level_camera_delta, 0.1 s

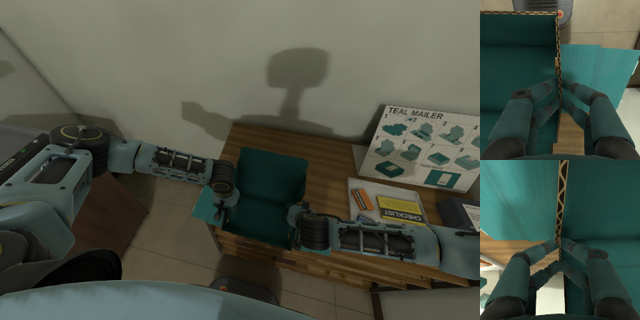R 199 625 250, 11 83 55, -97 -4 24, 0, tips 19 -8 130, 19 6 131, -19 4 128, -19 -4 128. L -43 632 275, 2 100 5, -96 1 26, 1, tips 19 9 131, 19 -8 132, -19 -7 132, -19 10 132. Base. Camera 1545, 0 79 61, 100 0 0

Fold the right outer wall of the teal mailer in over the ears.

R501507500498500500500t500509496i500484492m500490496r500512495 L500501501500500500499t500490495i500516491m500516491r500483491
